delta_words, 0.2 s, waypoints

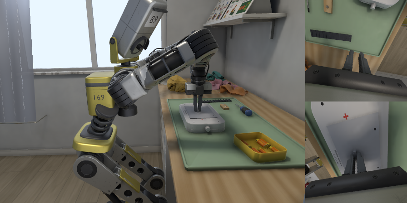R 198 319 1003, 0 100 0, 100 0 1, 7. L 236 220 1312, 0 100 0, -100 0 -1, 16. Base. Camera 383, -1 27 96, 100 2 0

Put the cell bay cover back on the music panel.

R left 1 up 1 open 17 L right 26 down 12 near 19 tipaway 0 B500500500
